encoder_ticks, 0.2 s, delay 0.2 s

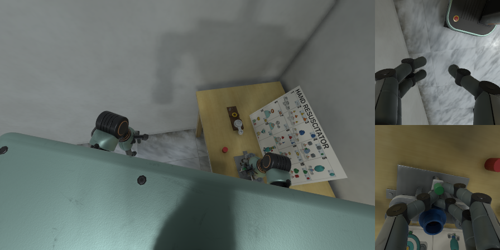R joints -21 7 100 14 -75 -35, 301 -244 789, 7 12 -99, 81 57 13, 0, tips 0 -6 142, 12 14 147, -12 0 142. L joints -27 15 128 13 -100 19, 269 277 918, 1 0 -100, -99 -17 -1, 34, tips 0 26 145, 12 -25 147, -12 -25 146. Torso joints 867. Base. Camera 106 14 1606, 41 8 -91, 20 -98 0
1807,2127,3191,2204,1192,1644,0,0,-6,142,12,14,147,-12,0,142,1744,2216,3503,2199,912,2265,34,0,26,145,12,-25,147,-12,-25,146,867,0,0,2048

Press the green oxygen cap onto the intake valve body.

1803,2124,3192,2201,1194,1644,0,0,2,139,12,5,143,-12,-4,141,1745,2216,3505,2199,908,2265,34,0,26,146,12,-25,147,-12,-25,146,865,0,0,2048
